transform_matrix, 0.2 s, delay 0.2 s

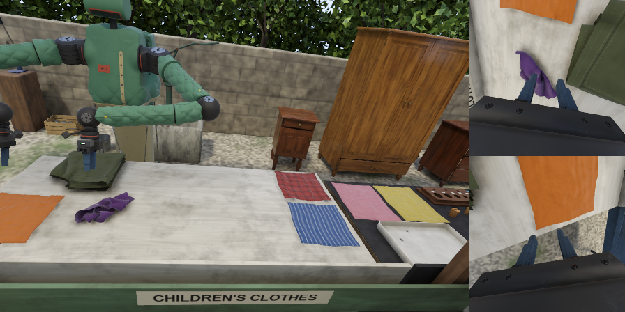R 722 -279 949, 34 -3 -94, 94 0 34, 40. L 723 65 960, 34 0 -94, -94 0 -34, 39. Base. Camera 1624 530 1565, -86 14 -48, 8 99 12
right matrix: 0.010 0.940 0.341 0.722 1.000 0.000 -0.028 -0.279 -0.027 0.341 -0.940 0.949; gripper: 0.040
left matrix: 0.001 -0.942 0.335 0.723 -1.000 0.000 0.001 0.065 -0.001 -0.335 -0.942 0.960; gripper: 0.039
base: 0.000 0.000 0.000

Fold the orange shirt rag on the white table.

right matrix: -0.002 0.980 0.197 0.790 1.000 0.004 -0.009 -0.291 -0.010 0.197 -0.980 0.940
left matrix: 0.000 -0.981 0.194 0.790 -1.000 0.001 0.003 -0.003 -0.003 -0.194 -0.981 0.949
